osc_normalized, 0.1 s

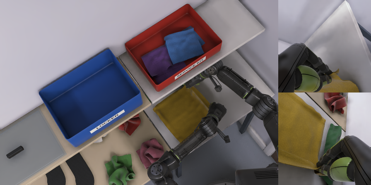R 648 -177 80, 22 -9 -97, 22 97 -4, 0, tips 13 46 124, 23 52 126, 1 50 126, -13 47 122, -28 49 110. L 451 -183 79, 29 -5 -95, -24 96 -12, 0, tips 14 -41 125, 20 -52 126, 4 -47 125, -13 -47 122, -28 -49 109. Base. Camera 51 321 1932, 36 -13 -92, -55 -83 -10

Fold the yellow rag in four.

[0.001, 0.050, 0.025, -0.010, -0.014, 0.007, 1.00, 0.000, 0.000, 0.000, 0.000, 0.000, 0.000, 0.000, 0.000, 0.000, 0.000, 0.000, 0.000, 0.000, 0.000, 0.000, -0.001, 0.053, 0.027, -0.003, -0.017, -0.007, 1.00, 0.000, 0.000, 0.000, 0.000, 0.000, 0.000, 0.000, 0.000, 0.000, 0.000, 0.000, 0.000, 0.000, 0.000, 0.000, 0.000, 0.000, 0.000]
